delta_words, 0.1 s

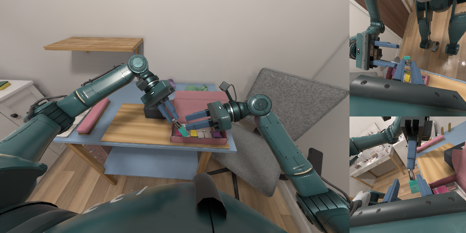R 50 304 281, -94 34 -1, 8 24 97, 46. L -7 304 303, 55 66 -52, -77 64 0, 17. Base. Camera 512, 0 70 71, 100 0 0

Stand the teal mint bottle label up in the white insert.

R right 0 L right 4 up 5 near 5 tipaway 2 cw 5 tipright 2 close 8 B500500500
